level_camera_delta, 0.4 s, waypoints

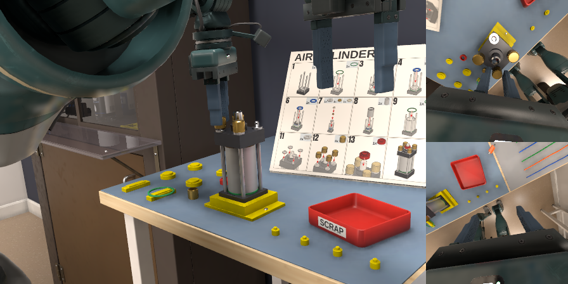R 160 59 530, 1 100 0, 48 0 -88, 82. L 1 136 794, 0 100 0, -35 0 -94, 26. Base. Camera 310, -2 22 97, 100 8 0

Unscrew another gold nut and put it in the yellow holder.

R500500500 L500500500500498500489 B500500500
